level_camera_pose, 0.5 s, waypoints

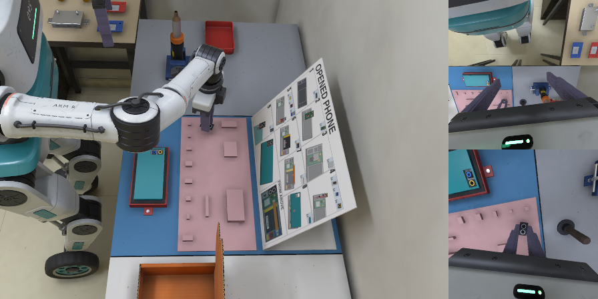R 13 941 693, 1 100 0, 29 0 96, 21. L -251 696 816, 0 100 0, -17 0 98, 128. Base. Camera 981, 6 84 54, 100 -7 0
R503735423501600500529500596021 L437674454500600500483500598128 B500500500

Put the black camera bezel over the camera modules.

R479730406500600500505500600015
